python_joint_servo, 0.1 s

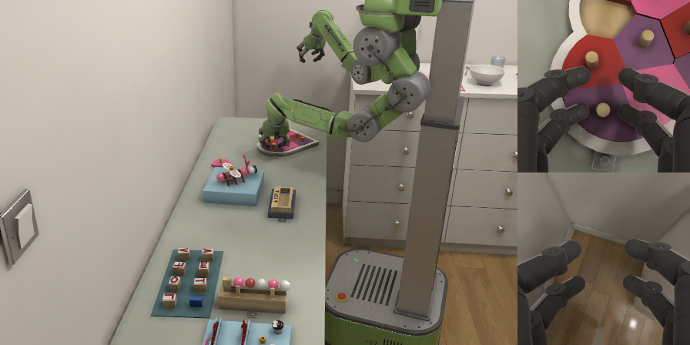R joints 34 -10 68 67 20 -105 140, 507 -559 213, 37 -53 -77, -82 -57 0, 35, tips 18 -26 146, 18 26 146, -18 26 147, -18 -26 147. L joints -8 -40 72 64 60 -89 56, 467 7 44, 27 -58 -77, -91 -42 -1, 23, tips 18 20 146, 18 -19 146, -18 -21 147, -18 21 146. Torso joints 662. Base. Camera -196 1839 899, 33 -83 -45, -93 -36 -1
right.servo_j([0.601, -0.174, 1.180, 1.169, 0.346, -1.824, 2.442])
right.gripper.move(0.035)
right.move_thumb(0.018, -0.026, 0.146)
right.move_index(0.018, 0.026, 0.146)
right.move_middle(-0.018, 0.026, 0.147)
right.move_ring(-0.018, -0.026, 0.147)
left.servo_j([-0.139, -0.698, 1.264, 1.124, 1.047, -1.558, 0.985])
left.gripper.move(0.023)
left.move_thumb(0.018, 0.020, 0.146)
left.move_index(0.018, -0.019, 0.146)
left.move_middle(-0.018, -0.021, 0.147)
left.move_ring(-0.018, 0.021, 0.146)
torso.move(0.662)
base.move(0.000, 0.000, 0.000)

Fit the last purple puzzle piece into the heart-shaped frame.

right.servo_j([0.602, -0.175, 1.180, 1.170, 0.347, -1.825, 2.442])
left.servo_j([-0.125, -0.732, 1.332, 1.152, 1.069, -1.629, 1.045])
left.gripper.move(0.031)
left.move_thumb(0.018, 0.025, 0.146)
left.move_index(0.018, -0.025, 0.146)
left.move_middle(-0.018, -0.027, 0.147)
left.move_ring(-0.018, 0.027, 0.147)
